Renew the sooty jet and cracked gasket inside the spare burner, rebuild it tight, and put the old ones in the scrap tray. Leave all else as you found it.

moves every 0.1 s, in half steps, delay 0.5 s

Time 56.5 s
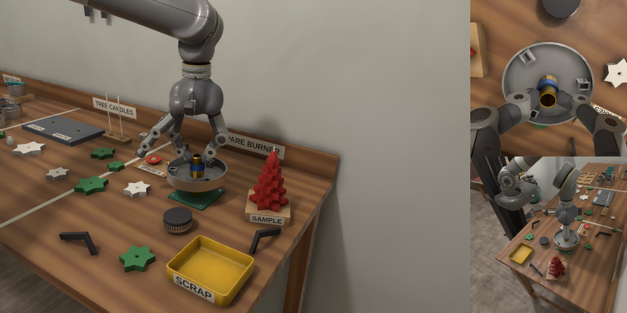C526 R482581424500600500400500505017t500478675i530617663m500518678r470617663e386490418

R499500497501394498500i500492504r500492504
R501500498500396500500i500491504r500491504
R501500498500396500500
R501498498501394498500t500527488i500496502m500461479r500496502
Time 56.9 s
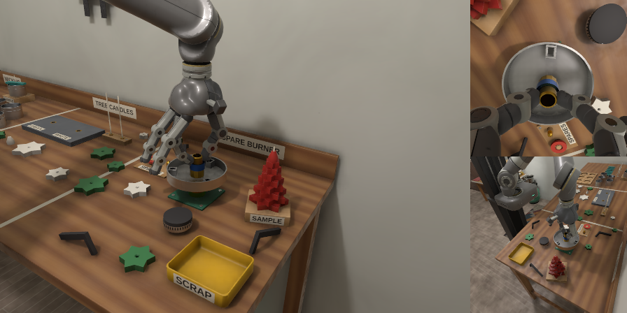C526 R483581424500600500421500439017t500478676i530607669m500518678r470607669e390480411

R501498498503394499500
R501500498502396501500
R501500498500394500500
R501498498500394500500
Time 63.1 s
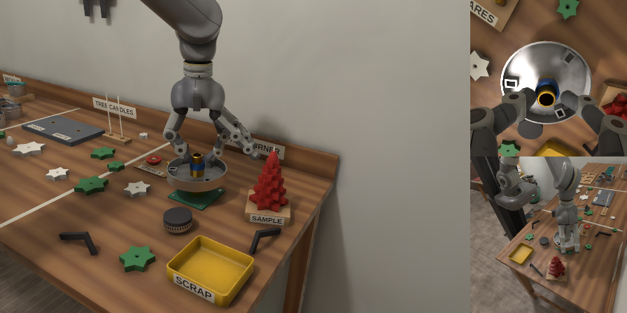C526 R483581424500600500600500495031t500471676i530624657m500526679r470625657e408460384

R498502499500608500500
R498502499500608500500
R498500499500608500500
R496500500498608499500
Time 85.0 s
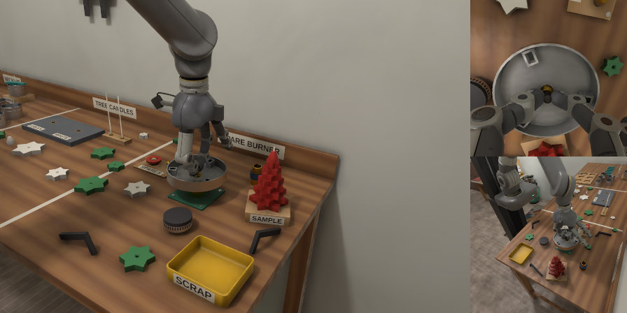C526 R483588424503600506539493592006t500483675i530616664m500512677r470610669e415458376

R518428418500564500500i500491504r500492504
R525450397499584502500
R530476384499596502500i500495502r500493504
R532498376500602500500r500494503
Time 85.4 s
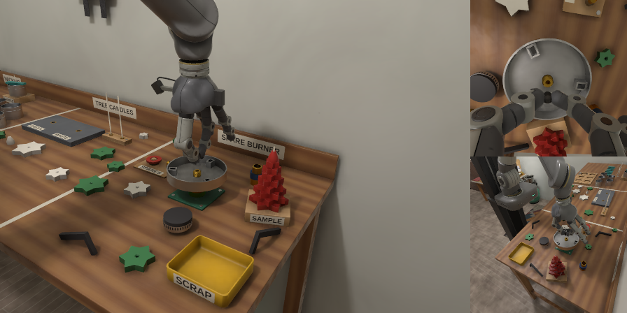C526 R483578422503600506545493589006t500483675i530606670m500512677r470608670e412456373

R530524375500602500500
R530546380499598502500
R527572398497586501500
R521588420498568499500
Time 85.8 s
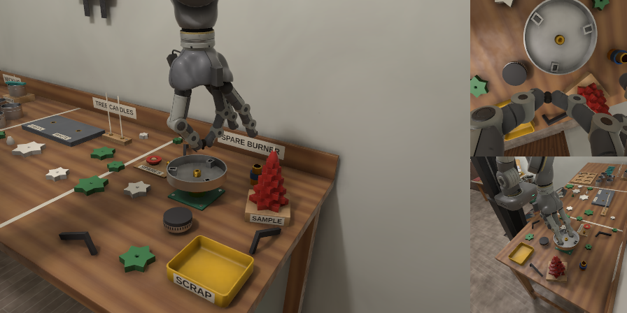C526 R489563403506600504585493553006t500483675i530596675m500512677r470601673e405450362

R512590445498544499500
R507582467499524497500
R502560485499510497500
R497538496
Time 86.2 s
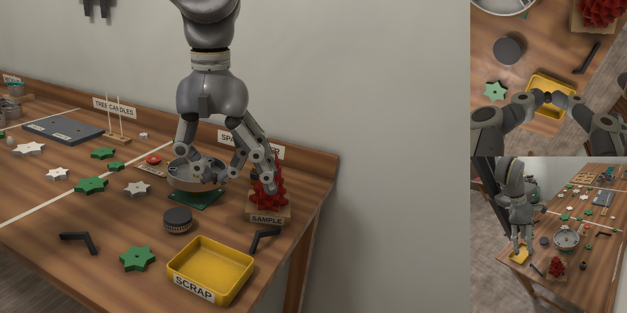C526 R496570376506600500598494479006t500483675i530595676m500512677r470596676e407450360

R498518499
hold
hold
hold
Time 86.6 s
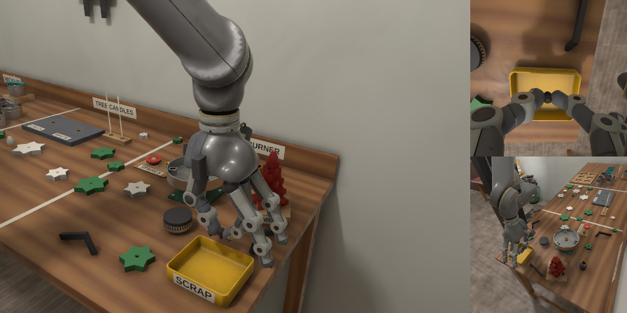C526 R499589366505600497587494450006t500483675i530595676m500512677r470596676e418456368

hold
R496510503
R495522504500502500500
R498532503
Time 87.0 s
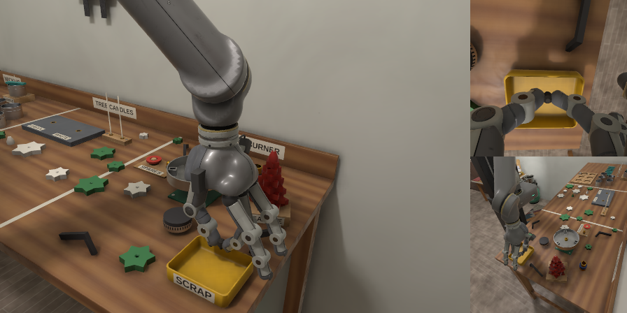C526 R499593365506600497587493450006t500483675i530595676m500512677r470596676e421458369

R497534501
R498528499
R498518499
R498508499
hold
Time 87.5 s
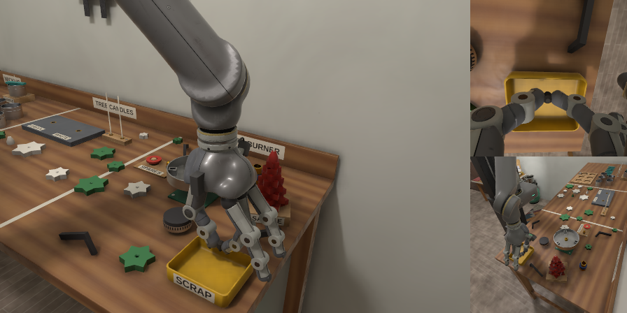C526 R499595366506600497586493450006t500483675i530595676m500512677r470596676e422459371

hold
R498502499t500510496m500485494r500499500
Rt500504499m500495498
Rt500499500m500501500r500501500
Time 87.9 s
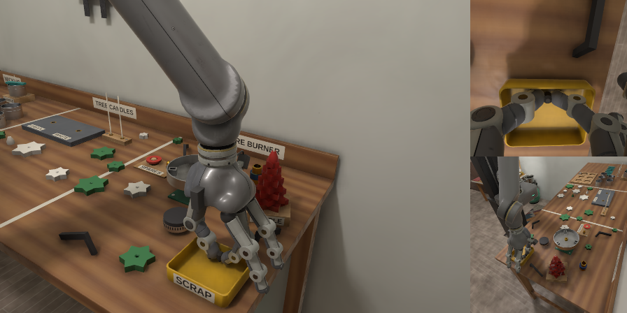C526 R499601366506600496586493450006t500483675i530595676m500512677r470596676e426461373

R498498499t500498500m500502500r500501500
Rt500496500m500502500
R498496499t500495500m500503500
R498488499t500494500i500514493m500506500r500514492
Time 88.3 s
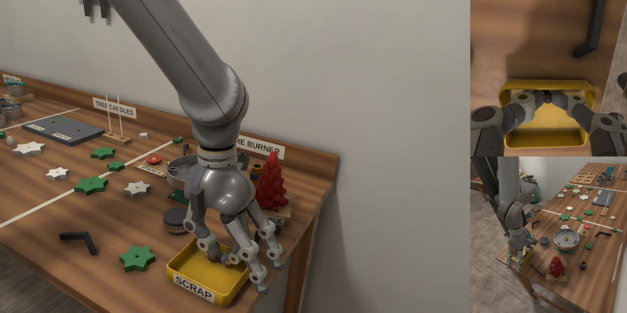C526 R499602366506600497586493450006t500483675i530595676m500513678r470595676e426461373

R498480499t500497500i500517491r500517490
R498468499i500516490r500519489
R498462499i500516489r500515489
R498466499i500512491r500511491
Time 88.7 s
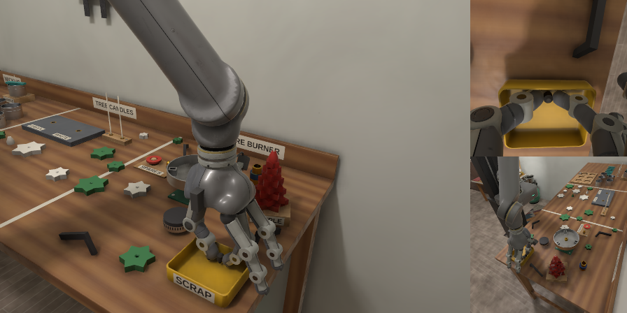C526 R499601366506600497586493450011t500481676i530595676m500516678r470596676e426461372

R498476499i500509493r500508494
hold
Ri500503498
hold
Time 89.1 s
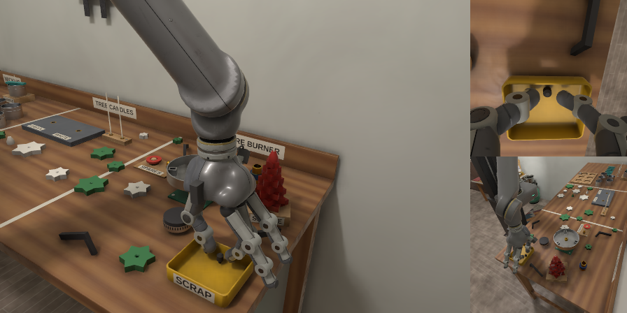C526 R499597366506600497586493450021t500476676i530610668m500521678r470612667e423459371

hold
R494482510500502500500t500496500i500501499m500504500
R492464527502506501500t500487500m500513500
R484448553502510501500t500480500m500520500
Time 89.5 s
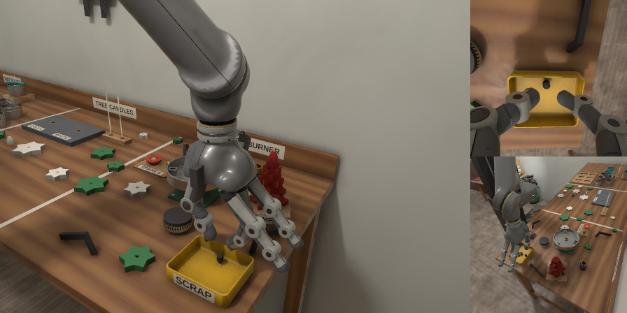C526 R499591366506600497586493450022t500476676i530623658m500521678r470624658e420457369

R477442579501514503500t500474500m500525500
R471456603501520503500t500472500m500527500e461500533
R465476620501524503500t500471500m500527500
R463492628501526503500t500472500m500527500
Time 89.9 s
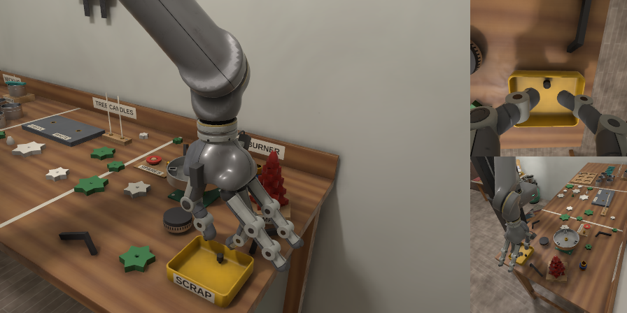C526 R498590367506600497586493449023t500476676i530623659m500522678r470624657e419457369

R464500626503526502500t500471499m500527499
R466502614503522502500t500479500m500522499
R472500601503520502500
R479500575503514502500t500493500
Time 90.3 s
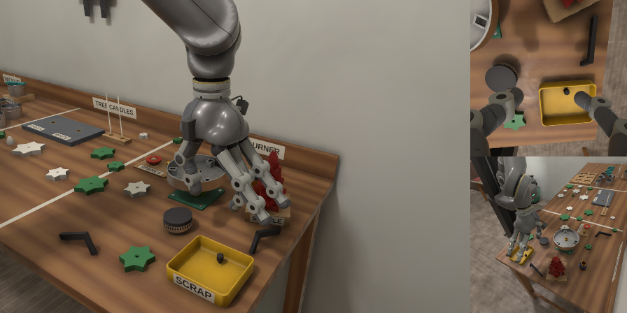C526 R494579384504600497580495440075t500450676i530623658m500549679r470624657e410454372

R484502549502508501500t500494499
R492504523502504501500t500496499
R497510505
R499518497
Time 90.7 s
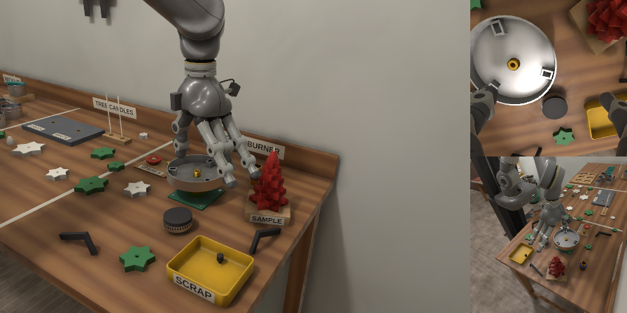C526 R486578411502600498566497425142t500418676i530623658m500583679r470624657e404458383

R499524497
R498518499
hold
hold
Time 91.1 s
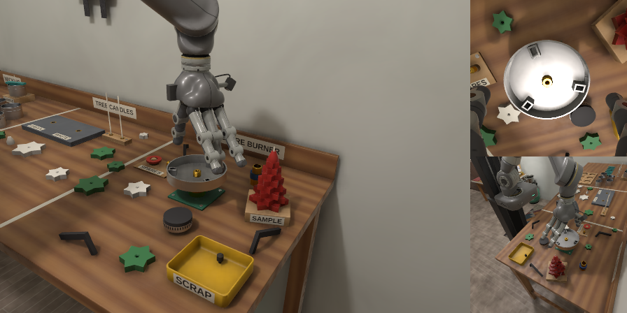C526 R482578424501600498560498420152t500410676i530623658m500588678r470624657e403461388

hold
R498516499
R498532499
R498534499
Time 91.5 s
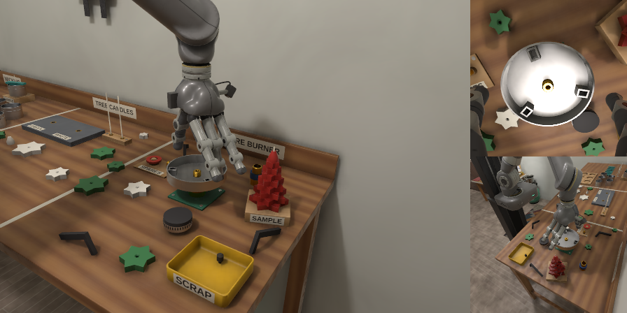C526 R483583424501600499560498420152t500409675i530623658m500588678r470624657e404463390

R498528499
R498516499
hold
hold
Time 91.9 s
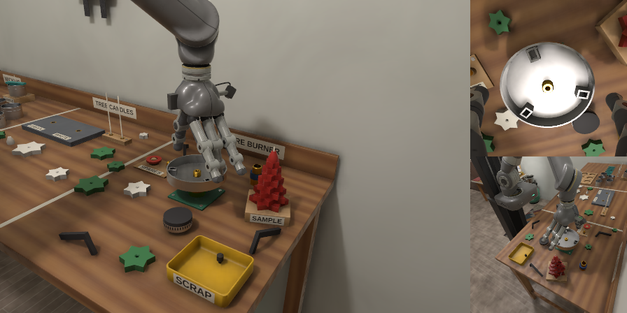C526 R483584424501600499560499420152t500409675i530623658m500588678r470624657e404463390

Rt500506500m500496500
Rm500495500
Rt500506500m500495500
Rt500504500m500495500
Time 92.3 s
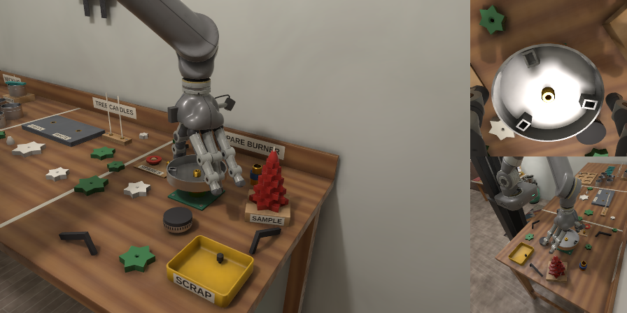C526 R483590424501600499560499420152t500409675i530623658m500588678r470624657e406465393

Rt500503500m500495500
Rt500503500m500496500
Rt500503500m500496500
Rt500503500m500496500
Rt500502501i500501499m500495501
Rt500511503i500498501m500481503r500495504
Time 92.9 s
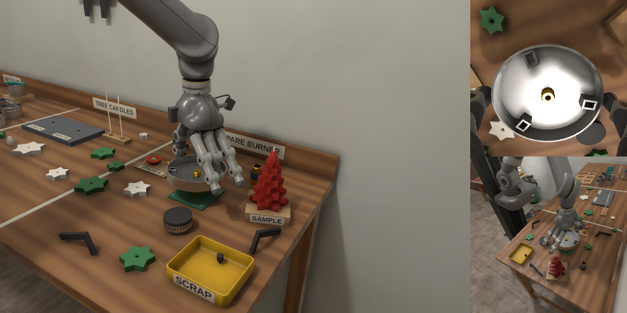C526 R483590424501600499560499420139t500417676i530623658m500579678r470624657e406465393

Rt500520504i500495505m500467503r500493506
Rt500524504i500492506m500463502r500492506
R498498499t500525503i500493506m500462501r500492506
R498490499i500492506r500492506
R498478499i500492505r500492505
R498468499i500493505r500492505
R497466496i500495503r500492505
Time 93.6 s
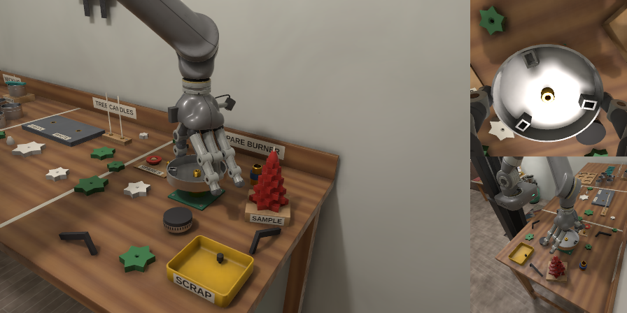C526 R483590424501600499560499420132t500420676i530619662m500575679r470620661e406465393

R487478490i500496502r500492505
R473490483i500499500r500492505
R451498468i500498501r500494503
R433498456i500496502
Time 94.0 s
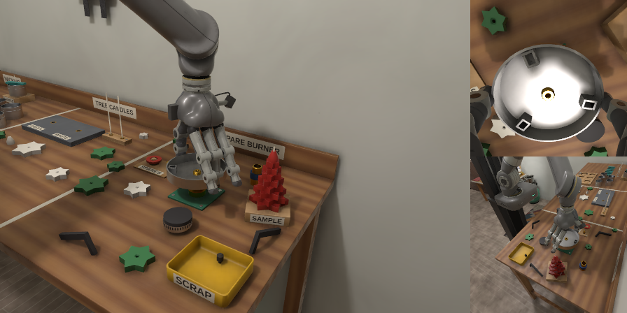C526 R483588424501600499560499420131t500421677i530610669m500575679r470611668e405464392

R415498444
R403498435i500496502r500497501
R399498435
R404500438i500497501
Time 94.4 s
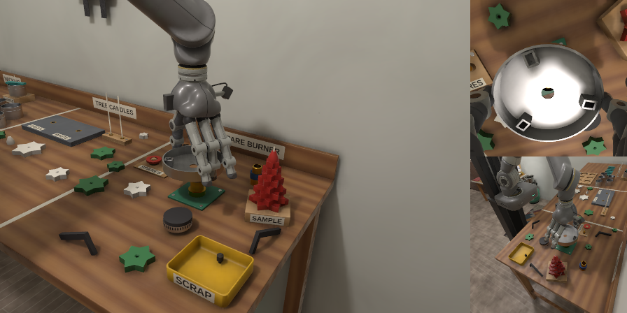C526 R480583422501600499560499420131t500421677i530604672m500575679r470601674e402461388

R421510449
R442524461i500497501
R465544476497502501500
R480560487
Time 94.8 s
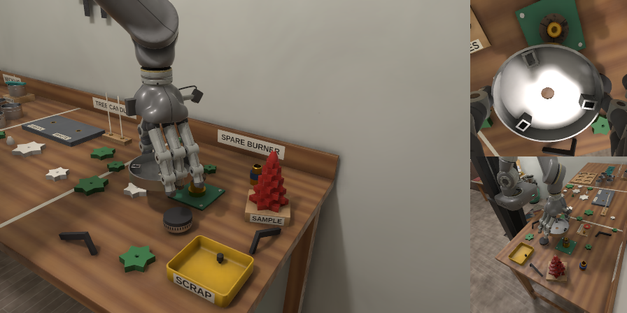C526 R462583410501600499560499420131t500421676i530600674m500575679r470597676e393452373

R491566495
R497560498
R499544497
R499526497
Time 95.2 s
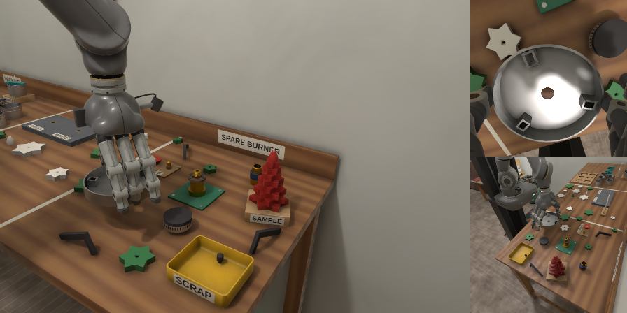C526 R445586399501600500560499420131t500421676i530597675m500575679r470595676e389446356

R497510498
R497502498
hold
hold
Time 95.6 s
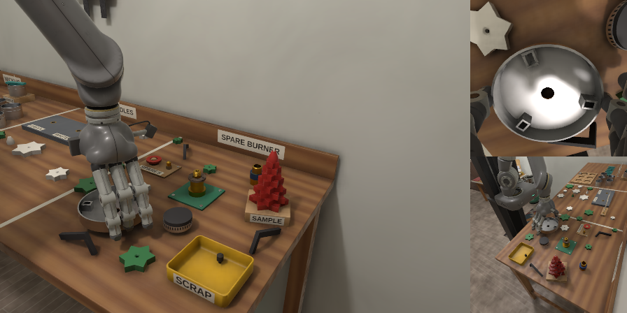C526 R443600397501600498560498420131t500421676i530596676m500575679r470595676e391450370

R498504499t500512502m500481502
R498506499t500499500m500500501
R498504499t500498500m500501500
R498502499t500497500m500502500
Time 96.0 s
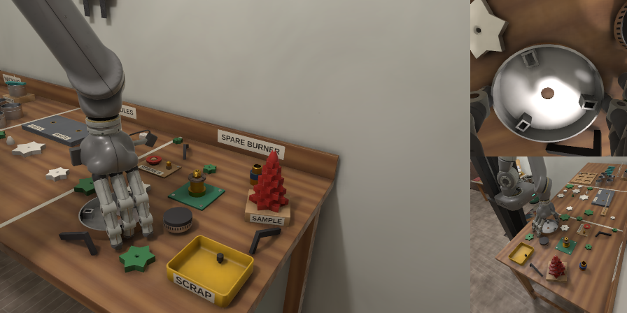C526 R443603397501600499560498420131t500421676i530596676m500575679r470595676e392451373

R498498499t500497500m500503500
R498494499t500492500i500508496m500509500r500509496
R500482500i500517491m500509500r500519490
R500468500i500517490m500506500r500519489
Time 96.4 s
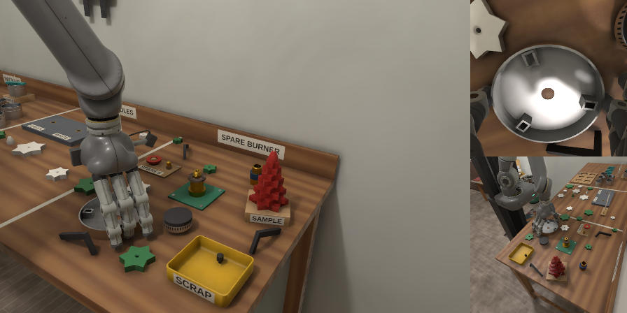C526 R443603397501600499560498420134t500419676i530596676m500577678r470595676e392452373

R498462499t500498500i500516489r500514491
R498466499i500513490m500501500r500509493
R498480499i500510492r500509492
Ri500506495r500507494
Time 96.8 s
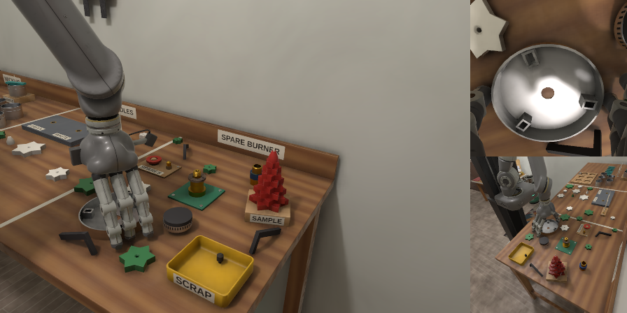C526 R443602397501600498560498420148t500413676i530600674m500584678r470600674e392451373

hold
Rr500503498
R501498498t500504500i500501499m500496500
R507486504502498497500t500512500m500488500
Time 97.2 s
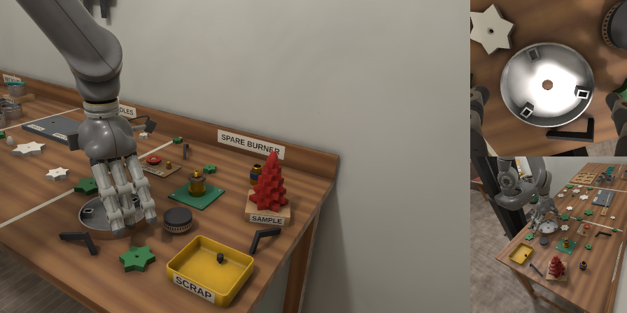C526 R443595397501600499560498420152t500409676i530620661m500588678r470618663e390448365

R517470511506498494500t500512500m500489500
R533456523510496487500t500510500m500489500
R553450532513494480500t500507500m500489500
R571462546519492474500t500506500m500489500
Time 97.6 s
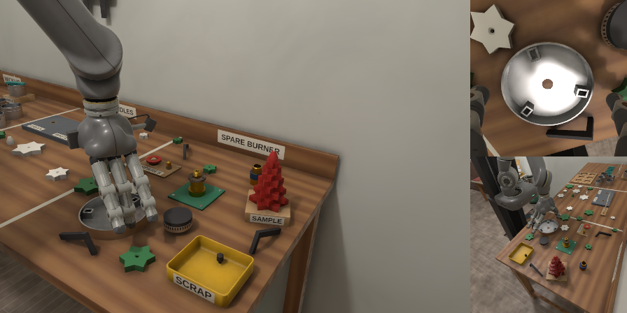C526 R443594397501600498560498420152t500410676i530624658m500589678r470625657e389448364

R581480552523492471500t500506500m500489500
R571494546519492474500t500507499m500489499
R554500535516494479500t500507499m500489499
R546500528517496482500t500508500m500488500
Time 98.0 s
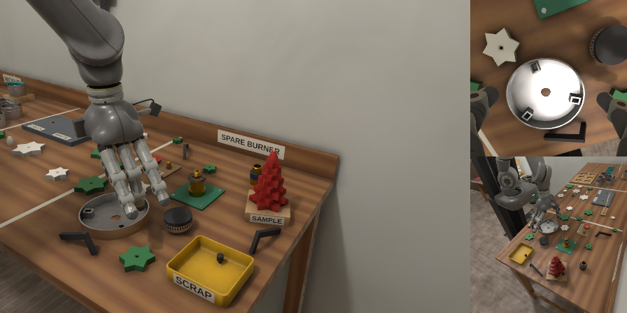C526 R449587401508600504562498421128t500423676i530625657m500574679r470623659e389446358

R543502526514496483500t500508500m500487500
R532502520510496487500t500509500m500488500
R522502514508498490500t500509500m500488500
R519502511508498493500t500510500m500495500
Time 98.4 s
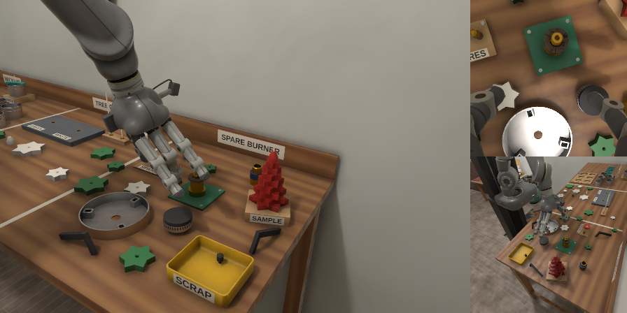C526 R465583412526595519566497425106t500430676i530625657m500560678r470623659e390446358

R517502510508498493500t500510500m500495500
R519500511507498492500t500509500
R515500510506498494500t500511500m500498500
R511504509505498496500t500501500m500497500
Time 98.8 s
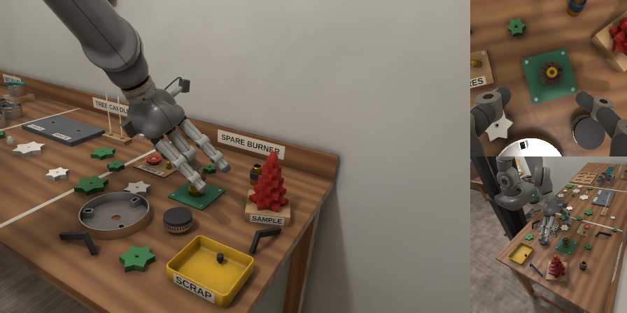C526 R474583418534590528568497427083t500439676i530625657m500545678r470623659e395447361

R509508505505498496500t500507499i500496503m500487498r500499500
R507508504t500505500i500501500m500500501r500502498
R507506504502500497500i500501499m500504501
R502504505t500503500
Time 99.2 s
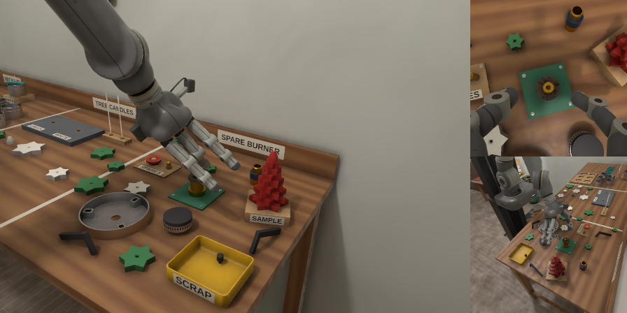C526 R479583421539586533569497428066t500450676i530625657m500539678r470623659e400448359

R499502502503500499500t500502500m500503500r500505496
hold
Rr500502498
hold
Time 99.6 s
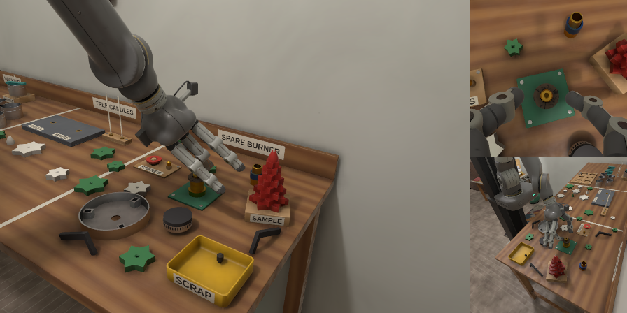C526 R482585422540584535569497428055t500456676i530623658m500534678r470620661e407449357

R497510498
R497522496
R499532497
R498534499e550518496
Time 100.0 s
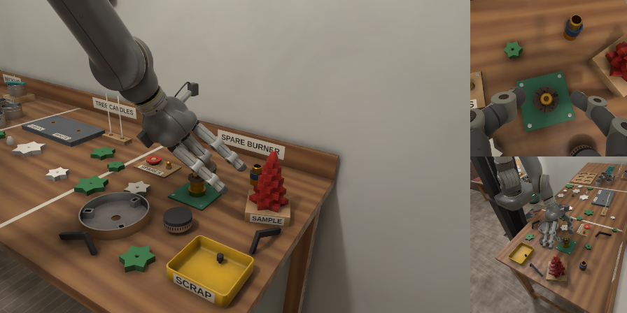C526 R482585423541584536569497428057t500458676i530624657m500539678r470625657e409449355

R497530498e543516496
R497522496e532514500
R496512500e520508502
R498506499
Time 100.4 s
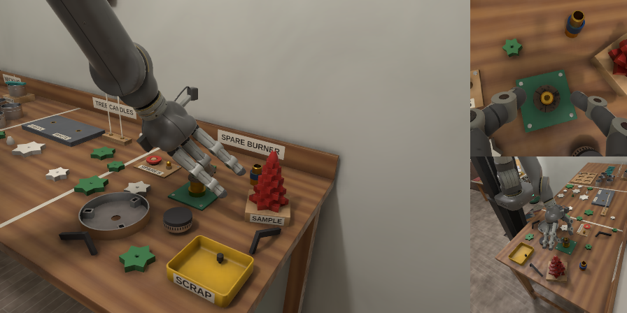C526 R482588423541584536569497428057t500458676i530624657m500539678r470624657e412450355

hold
hold
Rt500504500m500496500
Rt500505500m500494500
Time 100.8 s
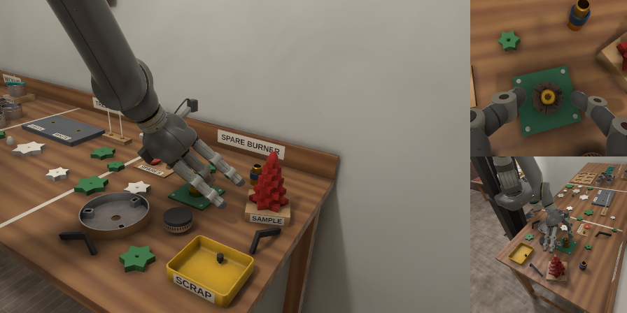C526 R482594422541584536569497428057t500458676i530624657m500539678r470624657e421453354

Rt500505500
Rt500505500m500494500
Rt500505500m500494500
Rt500505500m500494500
Rt500506500m500494500
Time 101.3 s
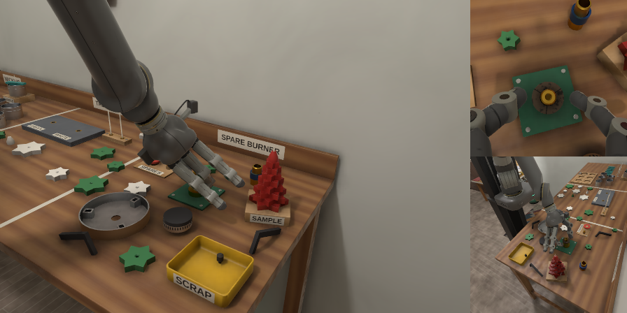C526 R482595423541584536569497428054t500460676i530624657m500537678r470624657e422453354

Rt500505500m500494500
Rt500506498i500498502m500489497r500498501
Rt500514495i500494505m500478491r500494505
R498498499t500521492i500493506m500467485r500493506
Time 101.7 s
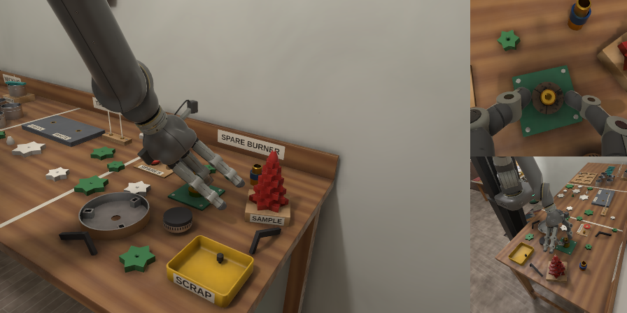C526 R482595423541584536569497428041t500466676i530624657m500530678r470624657e422453354

R498490499i500492506m500469487r500492506
R497478498t500522493i500492506m500468487r500492506
R497468498i500492506r500492506
R497464496i500492505r500492505
R499466493498498499500i500492505r500492505
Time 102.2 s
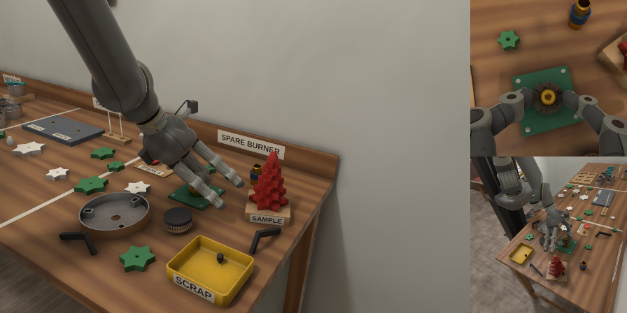C526 R482595423541584536569497428034t500469676i530621660m500526678r470621660e422453354

R500466488497496501500i500492505r500492505
R500472488498496503500i500492505r500492505
R504482480495492504500i500492504r500492504
R509490455492482507500
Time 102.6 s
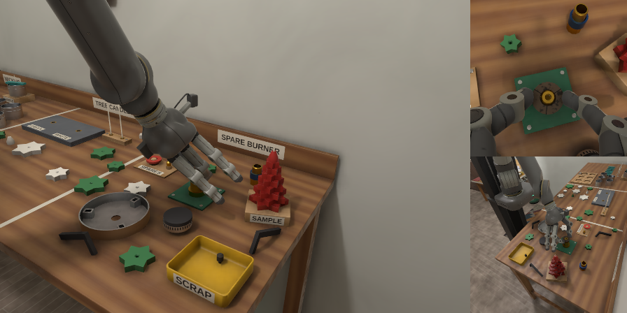C526 R482590423541584536569497428034t500469676i530612667m500527678r470611667e417451354

R516494426485472510500i500495502
R522496398478462515500i500496502r500497501
R524500383472456517500
R524502374471452516500
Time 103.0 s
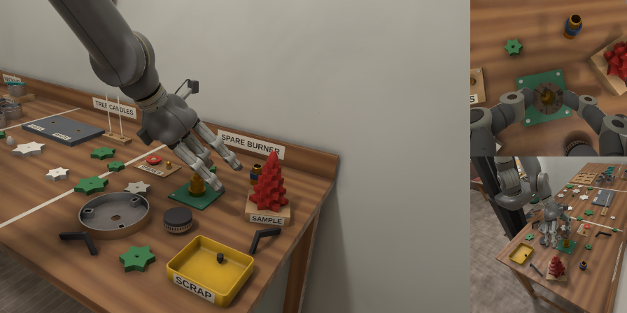C526 R482583421539585536572497430034t500469676i530602673m500527678r470601674e407448355

R525504372468450512500
R524508374466452508500
R521518384467454507500
R519538401472460505500e544520520
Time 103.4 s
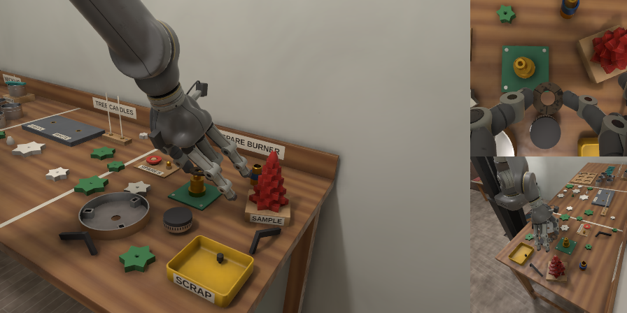C526 R486582403523592532587496450034t500469676i530595676m500527678r470596676e406448351

R514550421477470501500e545522523
R508544449484480500500
R503530470489488499500
hold
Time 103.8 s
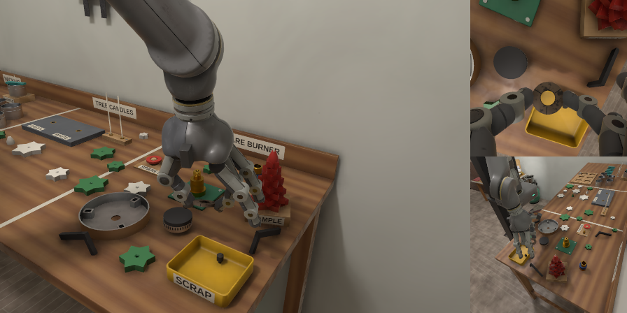C526 R491583375506599515599496486034t500469676i530594677m500527678r470595676e412449349

R499504497
hold
hold
R497512498
